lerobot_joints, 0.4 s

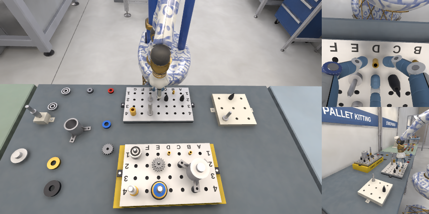R joints -50 9 -56 132 9 51 -74, 342 -15 909, -13 0 -99, 46 89 -6, 33, tips 0 -24 147, 20 12 147, -23 13 148. Torso joints 477. Base. Camera 820 -50 1525, -53 6 -85, 3 100 5
{"j1.pos": -49.8, "j2.pos": 8.9, "j3.pos": -55.9, "j4.pos": 131.6, "j5.pos": 8.8, "j6.pos": 51.1, "j7.pos": -74.5, "grip.pos": 23, "thumb_x.pos": 0.0, "thumb_y.pos": -23.9, "thumb_z.pos": 146.7, "index_x.pos": 20.2, "index_y.pos": 11.7, "index_z.pos": 146.5, "middle_x.pos": -22.9, "middle_y.pos": 13.3, "middle_z.pos": 147.5, "t1.pos": 477.1, "forward.pos": 0.0, "left.pos": 0.0, "turn_left.pos": 0.0}

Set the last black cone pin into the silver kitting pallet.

{"j1.pos": -57.5, "j2.pos": -0.4, "j3.pos": -52.3, "j4.pos": 126.3, "j5.pos": 0.6, "j6.pos": 60.9, "j7.pos": -57.3, "grip.pos": 24, "thumb_x.pos": 0.0, "thumb_y.pos": -24.4, "thumb_z.pos": 146.7, "index_x.pos": 21.9, "index_y.pos": 12.8, "index_z.pos": 146.6, "middle_x.pos": -22.7, "middle_y.pos": 13.2, "middle_z.pos": 146.9, "t1.pos": 477.1, "forward.pos": 0.0, "left.pos": 0.0, "turn_left.pos": 0.0}
